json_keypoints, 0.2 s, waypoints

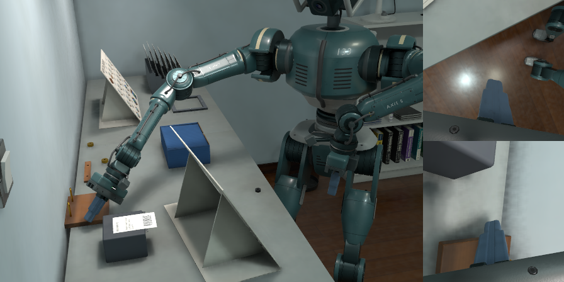R 684 -511 39, 68 -25 -69, 63 -28 73, 0. L 421 123 136, 3 -13 -99, -100 -1 -3, 0. Base. Camera 1562 381 786, -80 -44 -40, -46 89 -4
{"right": {"points": [602.6, -480.4, 121.9, 678.0, -508.1, 32.2, 690.6, -513.6, 46.7]}, "left": {"points": [416.9, 139.2, 254.6, 410.5, 123.2, 135.4, 430.5, 123.5, 136.0]}, "base": [0.0, 0.0, 0.000]}

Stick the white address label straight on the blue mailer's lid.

{"right": {"points": [600.8, -488.2, 109.4, 676.3, -516.2, 19.9, 688.8, -521.7, 34.4]}, "left": {"points": [416.8, 139.1, 254.6, 410.4, 123.1, 135.4, 430.4, 123.4, 136.0]}}
